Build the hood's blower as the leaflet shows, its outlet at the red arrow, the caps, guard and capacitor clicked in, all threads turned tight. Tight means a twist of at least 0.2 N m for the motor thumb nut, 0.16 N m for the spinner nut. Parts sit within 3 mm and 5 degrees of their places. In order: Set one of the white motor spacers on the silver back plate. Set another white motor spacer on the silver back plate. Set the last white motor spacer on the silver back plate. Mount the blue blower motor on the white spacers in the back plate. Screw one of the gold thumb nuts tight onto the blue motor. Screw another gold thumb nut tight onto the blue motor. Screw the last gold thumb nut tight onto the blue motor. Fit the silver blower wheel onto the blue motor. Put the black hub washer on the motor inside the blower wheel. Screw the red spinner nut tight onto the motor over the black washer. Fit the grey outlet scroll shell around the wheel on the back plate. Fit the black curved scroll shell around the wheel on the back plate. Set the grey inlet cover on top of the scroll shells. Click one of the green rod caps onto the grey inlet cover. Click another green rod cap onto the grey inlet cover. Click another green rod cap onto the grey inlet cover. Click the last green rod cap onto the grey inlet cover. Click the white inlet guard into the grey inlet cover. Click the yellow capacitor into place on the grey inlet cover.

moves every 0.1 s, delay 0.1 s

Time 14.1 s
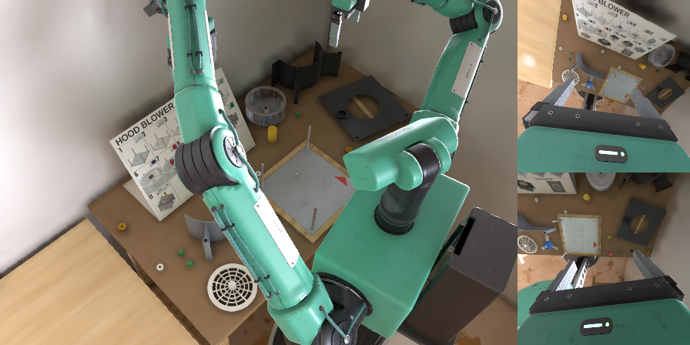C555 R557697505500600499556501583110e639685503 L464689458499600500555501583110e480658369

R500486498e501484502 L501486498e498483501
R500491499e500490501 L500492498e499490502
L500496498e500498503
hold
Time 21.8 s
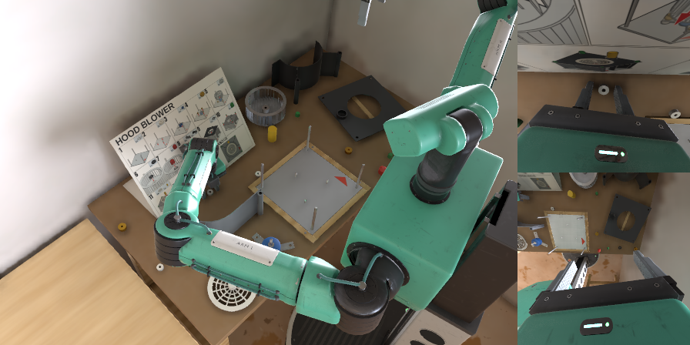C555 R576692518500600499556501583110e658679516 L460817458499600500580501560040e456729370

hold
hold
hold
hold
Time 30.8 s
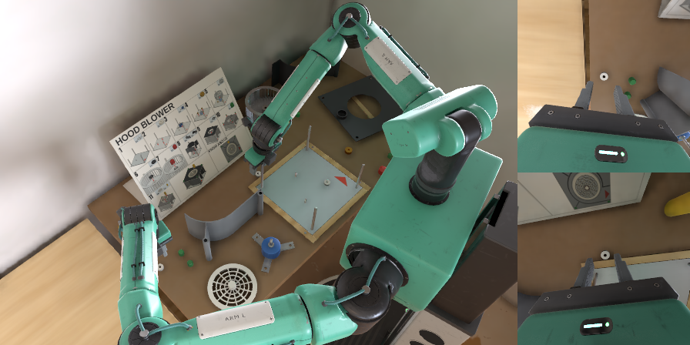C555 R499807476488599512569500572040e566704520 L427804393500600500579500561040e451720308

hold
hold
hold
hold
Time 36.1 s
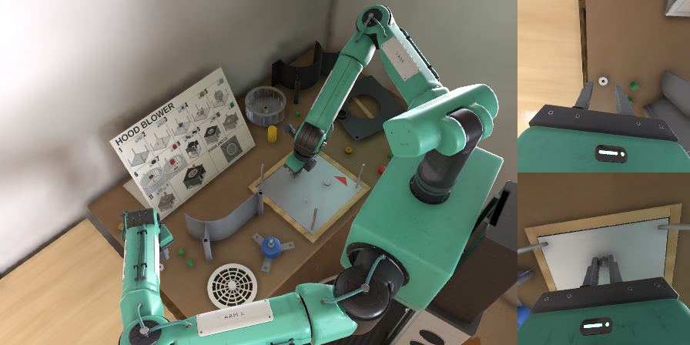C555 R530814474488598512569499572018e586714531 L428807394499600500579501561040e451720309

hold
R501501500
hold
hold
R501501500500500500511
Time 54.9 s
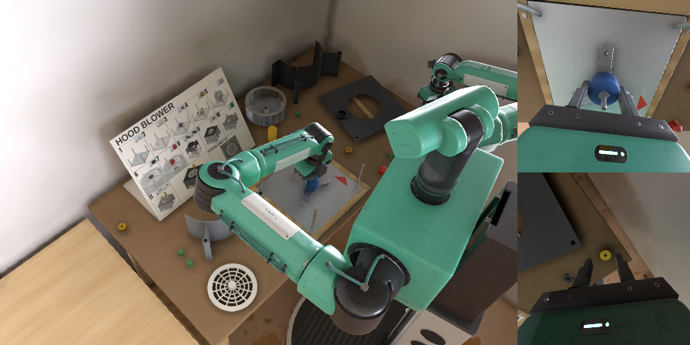C555 R650808532501600500596499528044e713730468 L540809462499600500578501562055e476726401

hold
hold
L501501498500500500510
hold
hold
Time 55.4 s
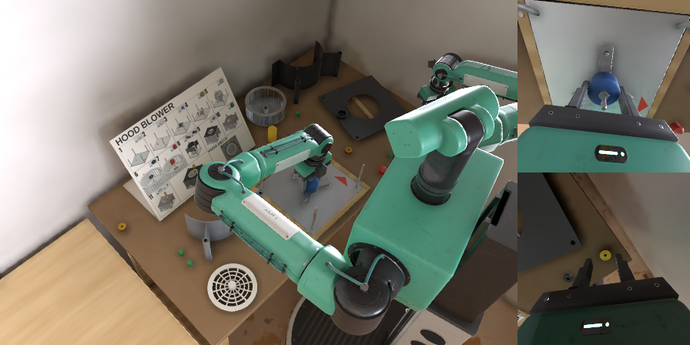C555 R650808532501600500596499528044e713730468 L540810462499600500578501562065e476727401

hold
L500499499
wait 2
R502507498 L500488499
R503516498 L500475499
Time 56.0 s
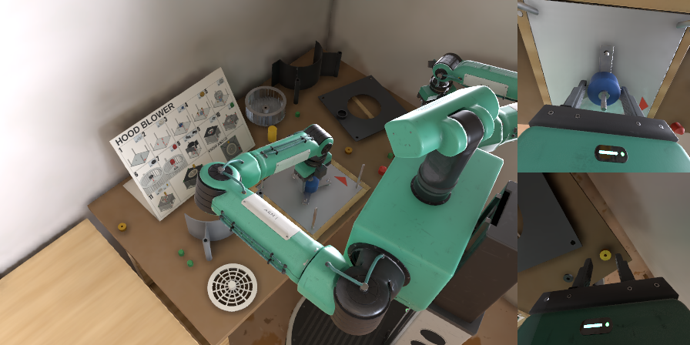C555 R650809532501600500596499528044e713730468 L540810462499600500578501562065e476727401

R503518499e498503505 L500465499
R502516499500500501460e498507504 L498459499e497476497
R501509499500500501460 L492454497e495470492
R500502499500500500471 L484452494e491472486
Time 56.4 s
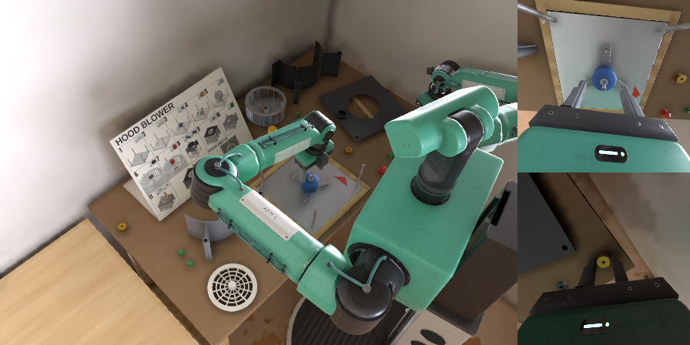C555 R651816532500600500596500528024e712731469 L540794462499600500578501562065e474719400

L473459491
L463469490
L455481488
L451490487
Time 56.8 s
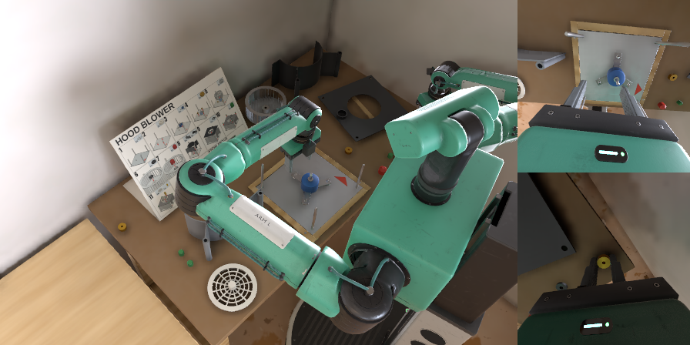C555 R651816532500600500596500528024e712731469 L524778458499600500578500562065e465709386

L450496486
L450499485e483498466
L449500485
L450499486
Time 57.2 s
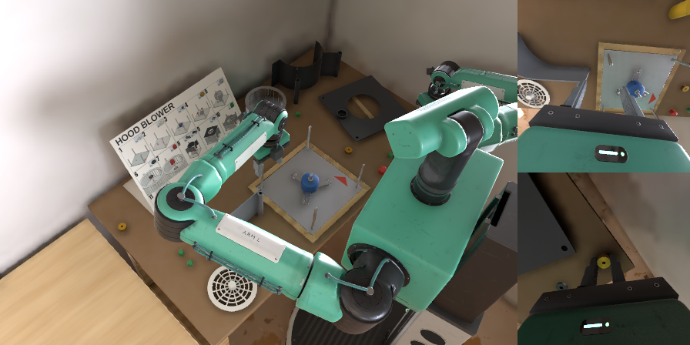C555 R651816532500600500596500528024e712731469 L504777453500600500578500562065e459709375

L450500486
L449500486
L449499485
L449499485500500501497e494500476
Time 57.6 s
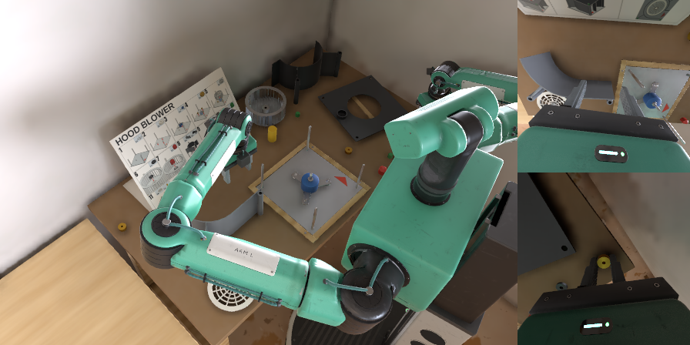C555 R651816532500600500596500528024e712731469 L481777447500600500578500562065e453711361

L450499486e495500478
L450499486e496502481
L449500486e496505481
L450500486501500500495e497504485
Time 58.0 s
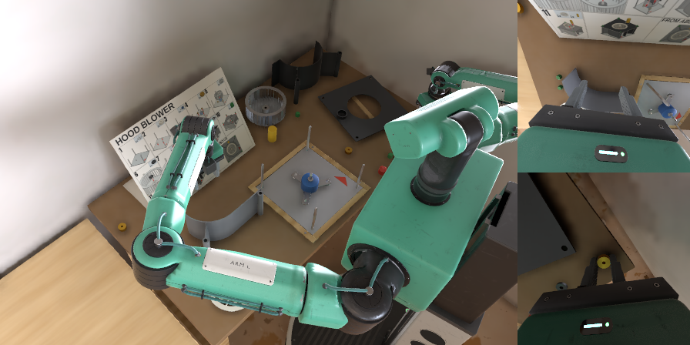C555 R651816532500600500596500528024e712731469 L456777441500600500578500562062e450712348

L450499486
L449499485
L450499486
L450500486500499501495
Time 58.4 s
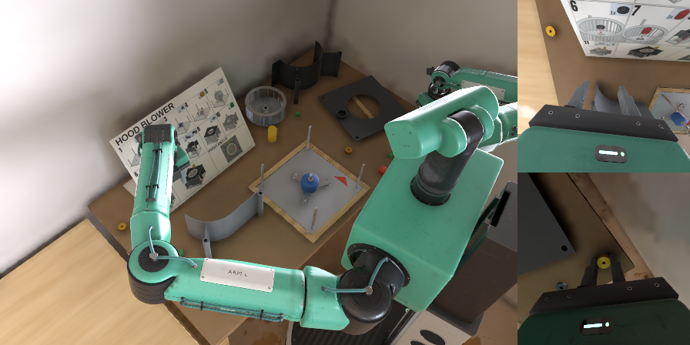C555 R651816532500600500596500528024e712731469 L434777435500600500578500562057e449714343

L449500485e500501500
L450501485
L451505486
L453512487500500501495
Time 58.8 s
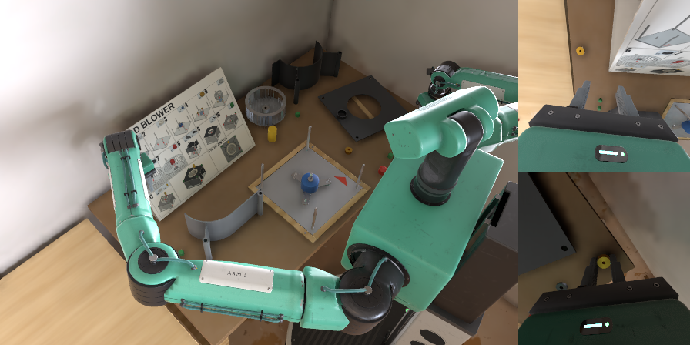C555 R651816532500600500596500528024e712731469 L414777430500600500578500563052e449715343

L459524489
L467535491500500501497
L480545493e501525515
L490548496e502523513
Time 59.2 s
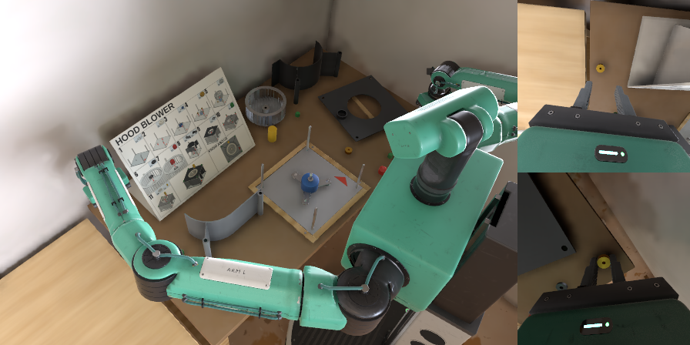C555 R651816532501600500596500528024e712731469 L396792426500600500578500563044e450725350

L497542498
L500532499
L501518500
hold
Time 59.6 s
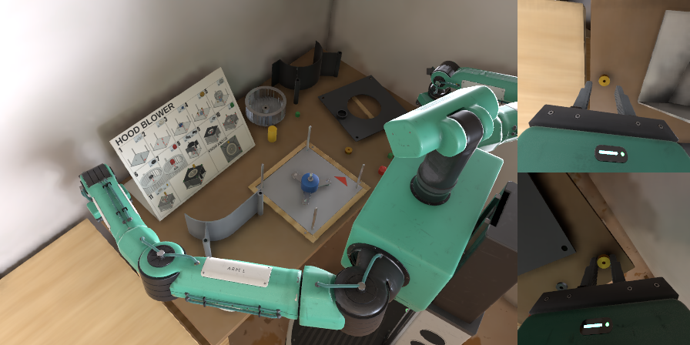C555 R651816532500600500596500528024e712731469 L395807426500600500578500563044e451732353

L501499499
hold
R500498498
R498491498500499500500
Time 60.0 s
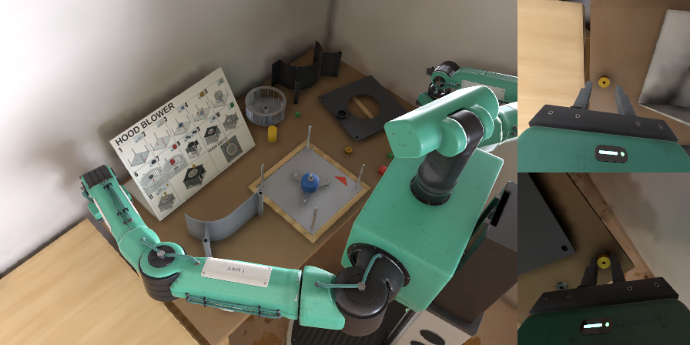C555 R651816532500600500596500528024e712731469 L395807426499600500578500563044e451732353

R494482496500497500500e501498499
R480478489500491500500e498497506
R464478483500485500500e494497516
R455482480500482500500e491496524
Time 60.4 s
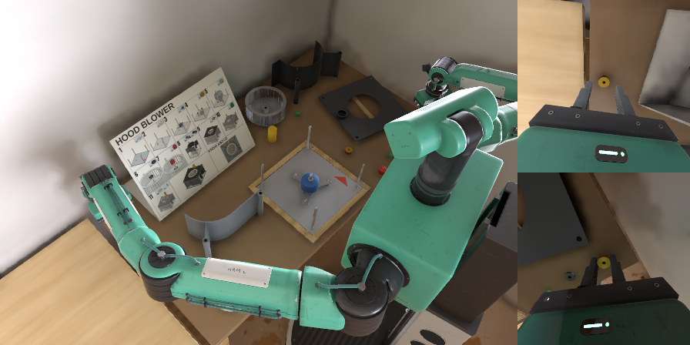C555 R642808528500600500591500540024e711730471 L395807426499600500578500563044e450733352

R453486478500481500500e487499529
R453488477500480500500e484500533
R452489477500480501500e481497537
R453489476500480501500e477498539
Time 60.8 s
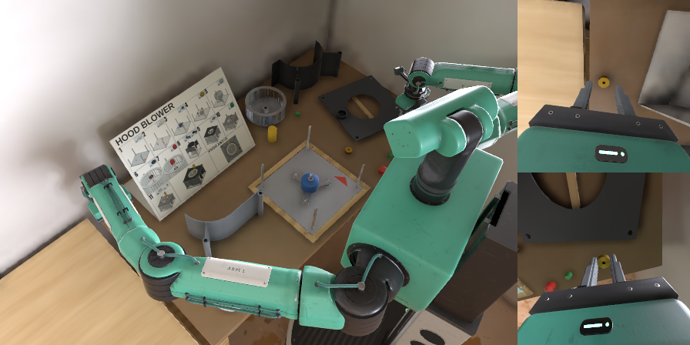C555 R624804520501600500578499563024e707729481 L395807426499600500578500563044e450732353

R453489474500479500500e472498543
R454489472500479500500e466498545
R455489472500480500500e462498545
R456489470499480501500
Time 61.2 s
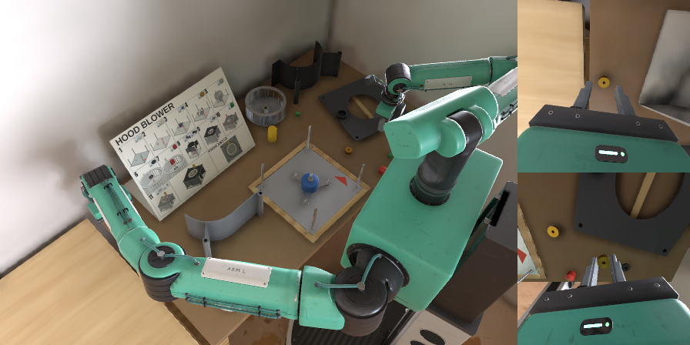C555 R603799510501600501555499584024e695728499 L395807426499600500578500563044e450732352

R457489469499479501500
R458489467500479500500
R459489466500480500500
R460489465500480500500
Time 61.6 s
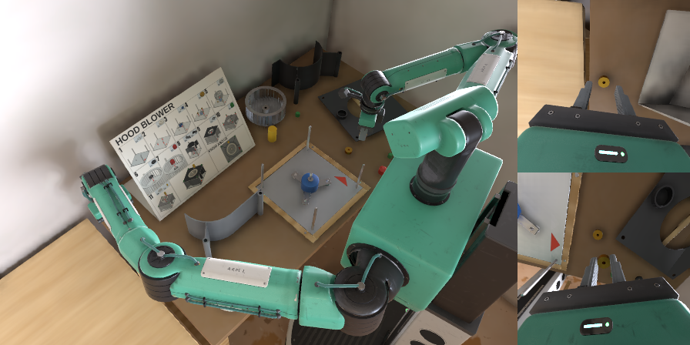C555 R581794495501600501522499598024e668725523 L395807426499600500578500563044e450732352

R460489464499479500500e429489531
R462489462499479500500e427487526
R464488461500480501500e425488518
R465489459500480501500e422488511
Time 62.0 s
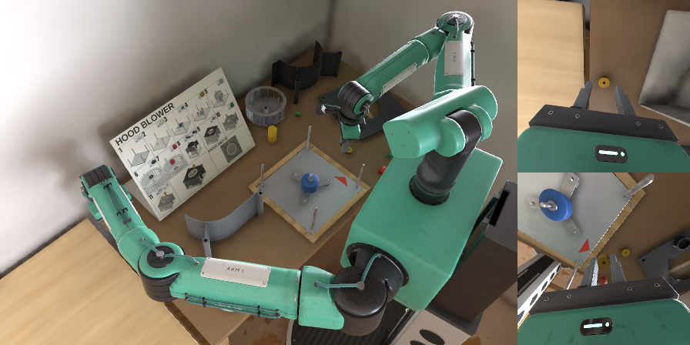C555 R564790479500600501491499600024e636720534 L395807426499600500578500563044e450732352

R466489459500480500500
R466490459500480500500
R468493459499480500500
R470500461499482501500e434496487
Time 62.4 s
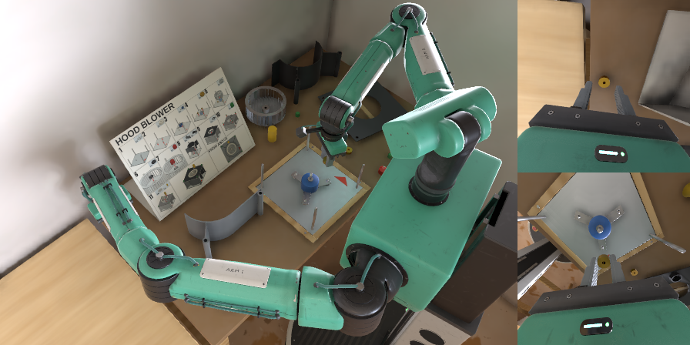C555 R550786464501600501464499593024e610716536 L395807426499600500578500563044e450732352

R473509465500484501500
R479519472500487501500
R485528479499490500500
R491533488499494500500
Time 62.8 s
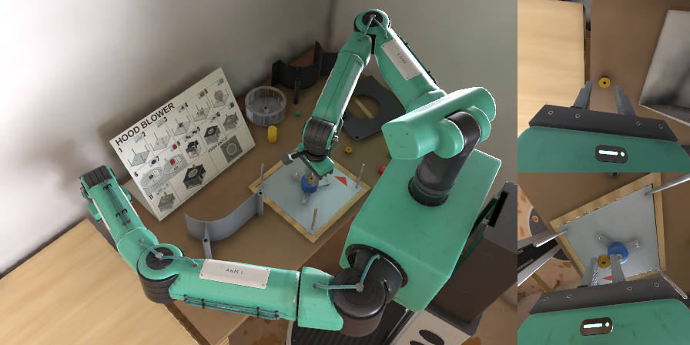C555 R538794449501600501443500582024e580719529 L395807426499600500578500563044e450732352

R496533494500497501500
R500529497
R501523499
R501513500
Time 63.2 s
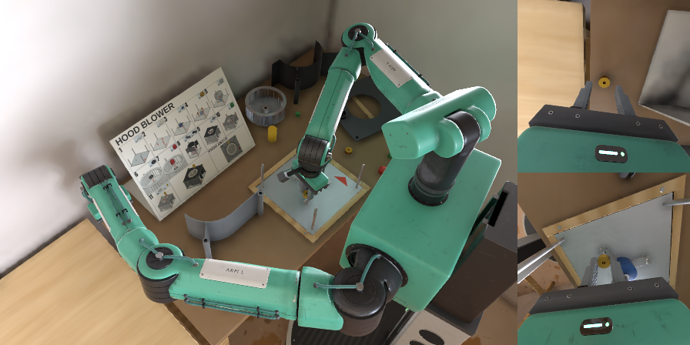C555 R537807448500600501441499580024e576728527 L395807426499600500578500563044e450732352

hold
hold
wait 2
R501503499
R501506499
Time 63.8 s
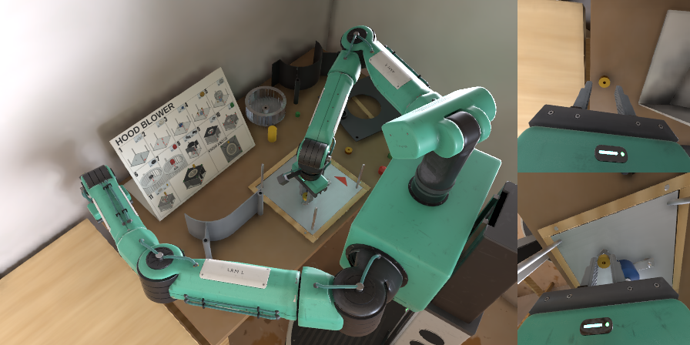C555 R537808448500600501441499581024e576729527 L395807426499600500578500563044e450732352

R500507500
R500506500
hold
hold
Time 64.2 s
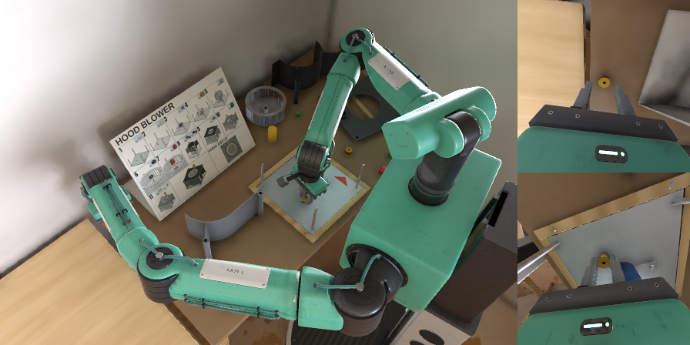C555 R537811448500600501441499580023e576730527 L395807426499600500578500563044e450732352

hold
R501501499500522500500e501504500
R500501499500544500500
R500501499500551500500
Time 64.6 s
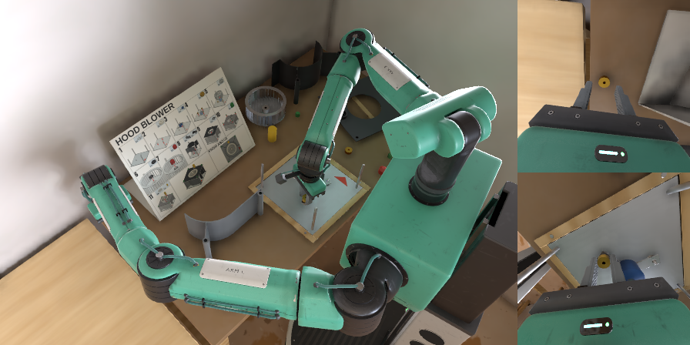C555 R537811448500600501460499592023e576731527 L395807426499600500578500563044e450732352

R501501499500552501500
R501501499499552501500
R501501499499552500500e507514501
R500501499499553500500
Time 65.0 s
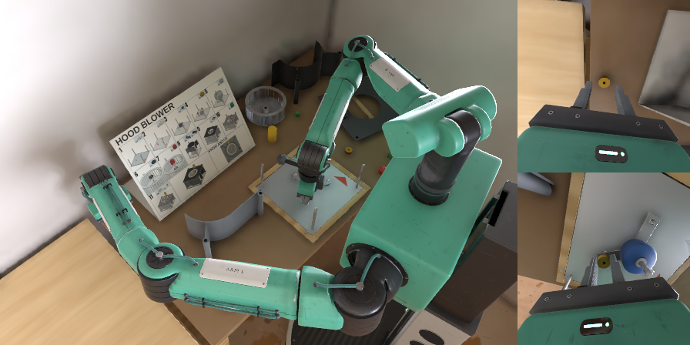C555 R537811448500600501545499589023e579738527 L395807426499600500578500563044e450732352

R500501498500553500500
R500501498500552500500
R500501498499552501500
R500500498499552501500e506513499
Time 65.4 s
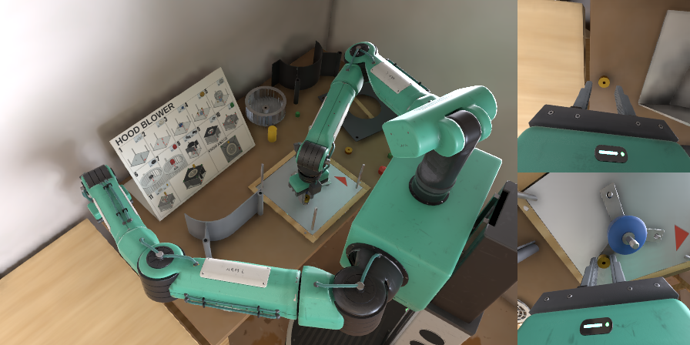C555 R537811448500600501595499531023e582745527 L395807426499600500578500563044e450732352

R500500498499552501500
R499500498499553501500
R499500498499553501500
R499500498500553501500
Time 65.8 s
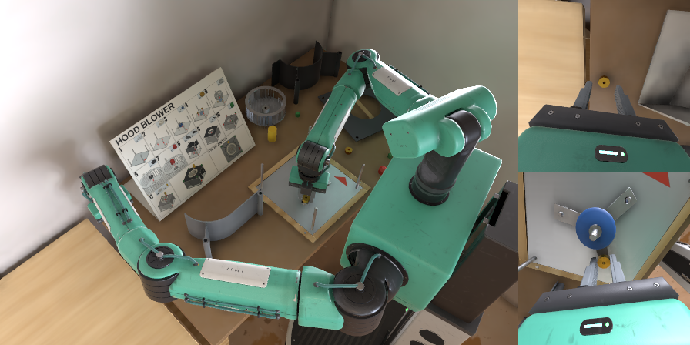C555 R537811448500600501589500455023e584751526 L395807426499600500578500563044e450732352

R500500499500552500500e505514497
R499500499499552501500
R499500499500552501500
R499500499500552500500
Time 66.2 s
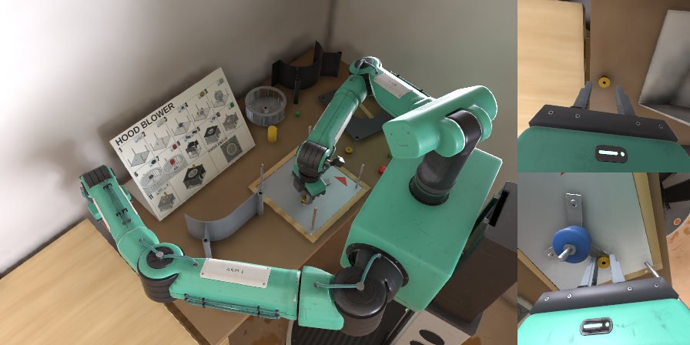C555 R537811448500600501541501409023e586756525 L395807426499600500578500563044e450732352

R499500499500553501500
R499500499500553501500e506514497
R499500499500552501500
R499500500500552501500
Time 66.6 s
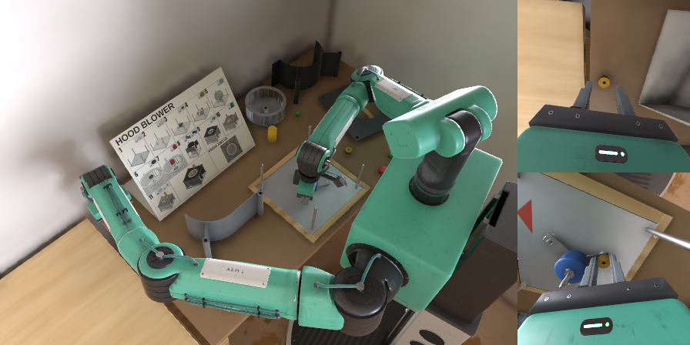C555 R537811448501600501455501411023e589764523 L395807426499600500578500563044e450732352

R499500500500553501500
R499500500500553500500
R499500500499553500500e506515494
R499500500500553501500
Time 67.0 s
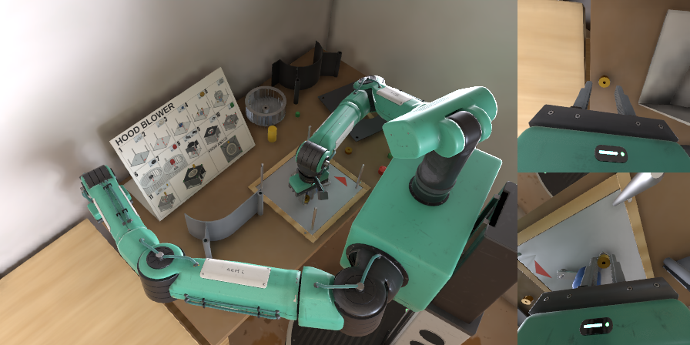C555 R537811448501600501409501459023e591770520 L395807426499600500578500563044e450732352

R499500500500549501500
R500499500500530501500
R500499500500511500500
hold
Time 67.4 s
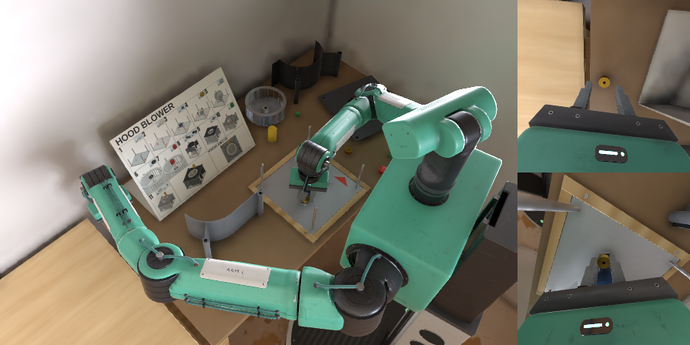C555 R537811448500600500401500514023e593776518 L395807426499600500578500563044e450732352

hold
R500500500500500501510
hold
hold
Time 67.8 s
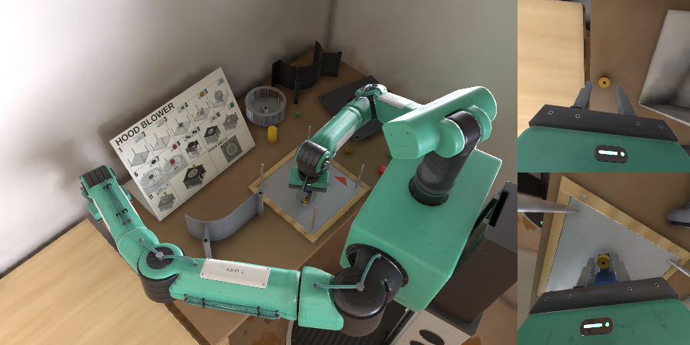C555 R537811448500600500401500515033e593777518 L395807426499600500578500563044e450732352

R501499500
R501499500500497500500
R501499500500478500500
R501499500501458500500
R501499499501449500500
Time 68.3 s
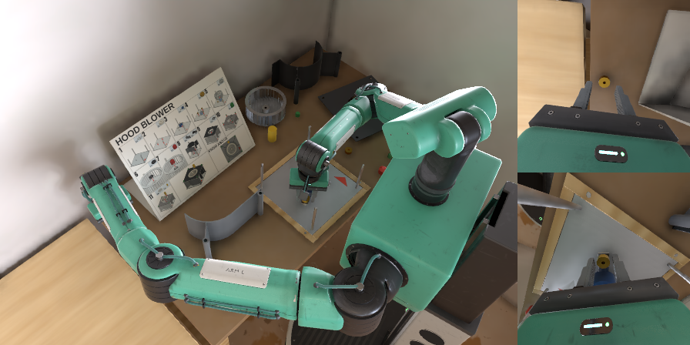C555 R537811448500600500400500492033e592773519 L395807426499600500578500563044e450732352

R501499499500448500500
R500499499500448500500e493480508
R501499500500448500500
R501499500500448500500
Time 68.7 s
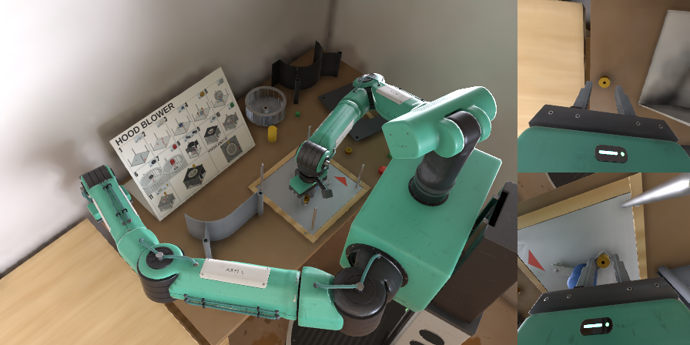C555 R537811448500600501428501430033e590768522 L395807426499600500578500563044e450732352

R501499500500448500500
R501499500500448500500
R501500499500448500500
R501499499500448500500e494482505
